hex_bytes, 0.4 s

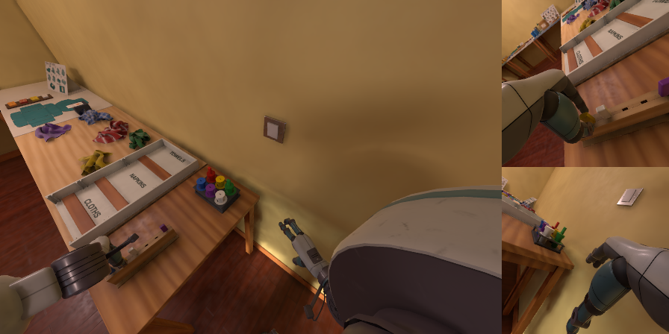R 152 669 261, -21 82 54, -30 -58 76, 119, tips 21 -14 152, 30 130 154, 6 130 154. L -461 641 191, -1 100 1, 83 1 -55, 8, tips 22 -38 153, 24 -77 154, 9 -54 92. Camera 742, 0 70 71, 100 0 0

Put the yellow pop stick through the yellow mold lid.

8008008008008008000008008008008008008008008008007F87FF83F800800800FFF80579F8088118407FF800800800
